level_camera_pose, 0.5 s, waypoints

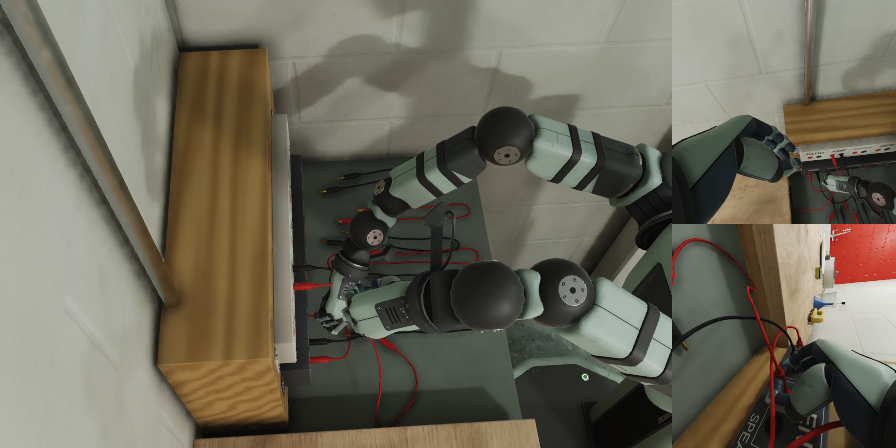R -33 1220 502, -56 83 -3, 5 0 -100, 3, tips 16 28 90, 16 47 92, 5 38 52, -8 36 47. L 35 775 356, -8 79 61, 90 -20 39, 9, tips 13 -29 105, 18 -50 105, 3 -50 105, -10 -51 102. Base. Camera 1363, -1 87 50, 100 1 0
R492805375444583497505500400003t500500500i500500500m500500500r500500500 L509694339492579561590480539009t500500500i500500500m500500500r500500500 B500500500

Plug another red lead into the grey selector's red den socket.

R490805375444583497505500400000t500511495i502489493m500500501 L508694339492579561590480539009i500499500r500499500
